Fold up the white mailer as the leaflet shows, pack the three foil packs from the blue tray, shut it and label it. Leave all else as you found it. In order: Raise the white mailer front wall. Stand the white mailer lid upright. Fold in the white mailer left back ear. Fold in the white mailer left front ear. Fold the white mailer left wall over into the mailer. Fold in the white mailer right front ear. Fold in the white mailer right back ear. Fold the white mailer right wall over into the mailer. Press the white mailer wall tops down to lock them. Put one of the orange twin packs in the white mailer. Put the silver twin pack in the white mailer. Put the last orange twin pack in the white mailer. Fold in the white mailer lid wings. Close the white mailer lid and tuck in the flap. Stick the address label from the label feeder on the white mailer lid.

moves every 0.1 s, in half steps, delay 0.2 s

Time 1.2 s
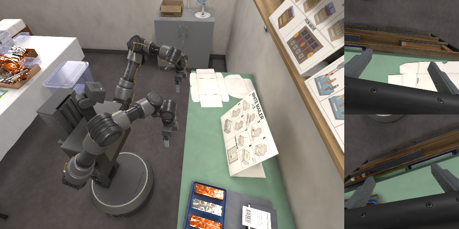C549 R493705388500600500525500597110e435633349 L510706494500600500525500597110e448636511

hold
R500498500 L500498500
R500492500e500492500 L500492500e500492500
R500484500e500484500 L500484500e500484500
R499478499e501476499 L499476499e500476500
R499472499e501472499 L499470499e500472500
R500464500e500464500 L500464500e500464500
R500456500e499458501 L500456500e500458500
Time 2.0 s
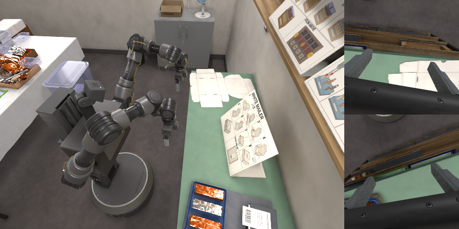C549 R493702388500600500525500597110e434631349 L510703495500600500525500597110e448633510

R500448500e497454503 L500450500e500452497
R499442499e496452504 L499444499e498450493
R500450500e497454503 L500450500e498452496
R500454500e499454501 L500452500e500454497
R500456500e500454500 L500456500e501456501
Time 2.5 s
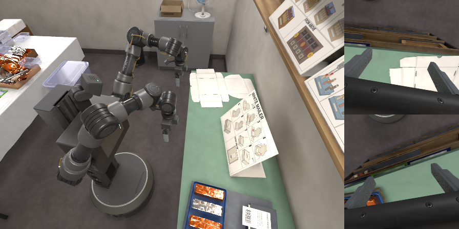C549 R493690388500600500525500597110e434620349 L510692494500600500525500597110e447622510

R500456500e501454499 L500456500e501456501
R499454499e500454500 L499454499e500454500
R499454499e500454500 L499454499e500454500
R499454499e500456500 L500454500e500456500
R500458500e500456500 L500458500e501458501
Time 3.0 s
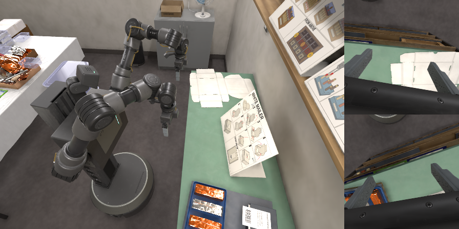C549 R493679388500600500525500597110e434608350 L510680495500600500525500597110e447611509

R501454501e500456500 L500456500e500456500
R500456500e500454500 L500456500e500454500
R499452499e500454500 L500452500e499452499
R499456499e500454500 L499454499e500454500
R500456500e501456499 L499456499e501456501
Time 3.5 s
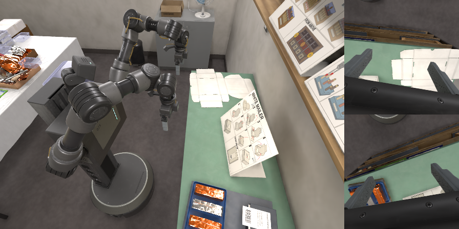C549 R493668388500600500525500597110e434597350 L510669495500600500525500597110e447599509

R500454500e500454500 L500454500e500456500
R500454500e500454500 L500454500e500454500
R500456500e500454500 L500454500e500454500
R499456499e500456500 L499454499e500456500
R499454499e500456500 L500456500e500456500
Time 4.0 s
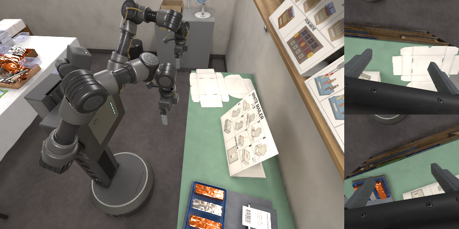C549 R493656388500600500525500597110e434586350 L510657495500600500525500597110e447588509

R500456500e500456500 L500458500e500456500
R500456500e500456500 L500456500e500456500
R500458500e500458500 L500456500e500458500
R500456500e500458500 L499456499e500458500
R500458500e501458499 L499458499e501458501
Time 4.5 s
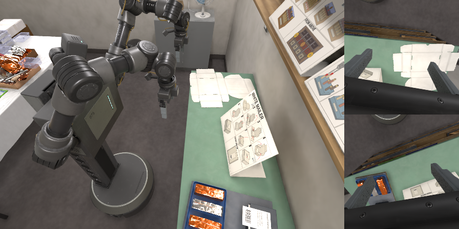C549 R493645388500600500525500597110e434575350 L510646495500600500525500597110e447577509

R499458499e501456499 L500458500e501456501
R499454499e500454500 L500454500e500454500
R500452500e499454501 L500452500e500454497
R500456500e500456500 L499456499e500456500
R500456500e500456500 L499456499e500456500
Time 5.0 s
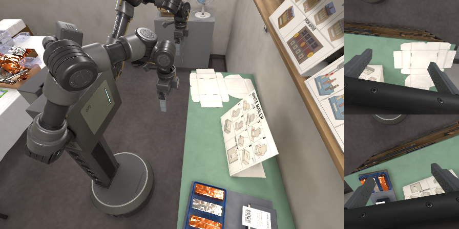C549 R493634388500600500525500597110e434564349 L510635495500600500525500597110e447566509

R500458500e501456499 L500458500e501456501
R500456500e500454500 L500454500e500456500
R499456499e500456500 L500456500e500456500
R500456497e501456499 L500458500e501458501
R499462499e504458496 L500462500e502460504
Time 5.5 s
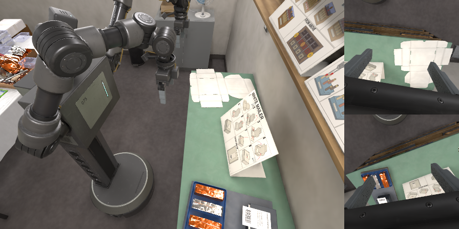C549 R493623388500600500525500597110e434552350 L510624495500600500525500597110e447555510

R500472500e507462495 L499470499e502466507
R500480500e504474498 L501480499e502476504
R500486500e501486499 L501488499e501486501
R500494500e500494500 L500494500
hold
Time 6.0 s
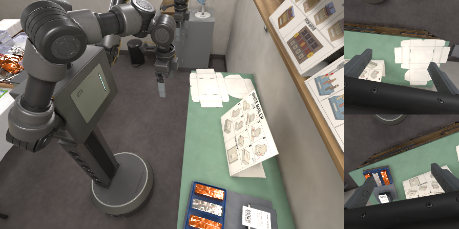C549 R493615388500600500525500597110e435543349 L510615494500600500525500597110e448545511

hold
R498502496500506500490
R498522485500538500500
R494544471500572500500
R493558461500592500500
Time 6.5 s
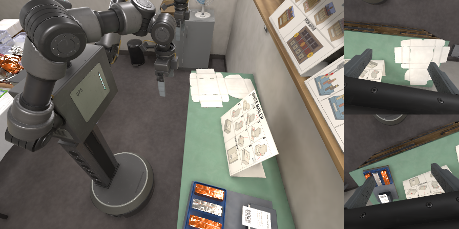C549 R493614388500600500525500597110e435542349 L510615495500600500525500597110e448545511

R492560458500594500500
R491560459500596500500
R491558462500596500500
R491558462500598500500
R493558464500596500500
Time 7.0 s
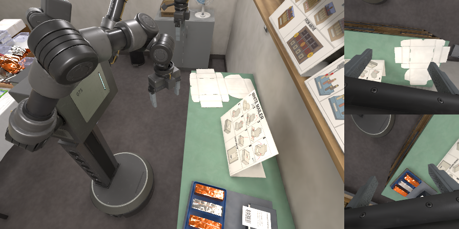C549 R491628379500600500584500554100e444549334 L510615494500600500525500597110e448545511

R493560461500596500500
R493558461500594500500
R491560459500596500500
R491560462500596500500e519542455
R491558462500596500500e510528463
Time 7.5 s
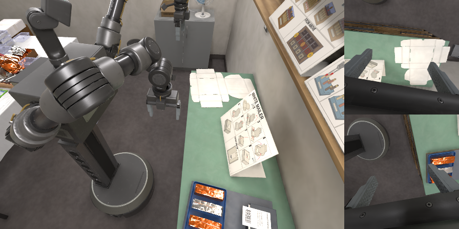C549 R489641371500600500598500482100e453560319 L510615495500600500525500597110e448545511

R491558462500596500500e508528464
R491558462500596500500e511538461
R491560462500598500500e515548460
R493560461500598500500e514550458
R493558461500596500500e512550460
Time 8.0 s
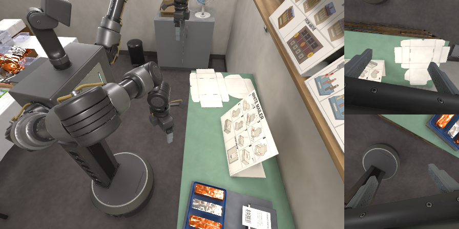C549 R487658360500600500545500411100e456570309 L510615495500600500525500597110e448545511

R491560462500596500500e510550463
R491558462500596500500
R491560462500596500500
R493560461500596500500
R493560461500596500500
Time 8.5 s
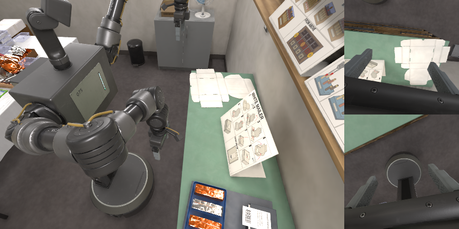C549 R485673351500600500463500407100e459583299 L510615494500600500525500597110e448545511

R493560461500596500500e498548466
R491560462500596500500
R491558462500596500500
R491558462500596500500
R493554464500588500500
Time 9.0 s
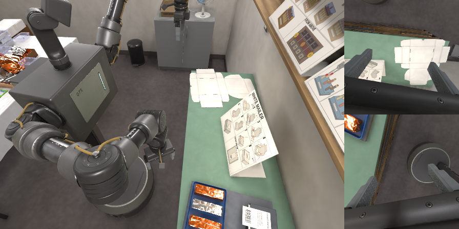C549 R484687342500600500409500458100e459596290 L510615494500600500525500597110e448545511

R495536476500558500500
R498516490500526500500
hold
hold
hold
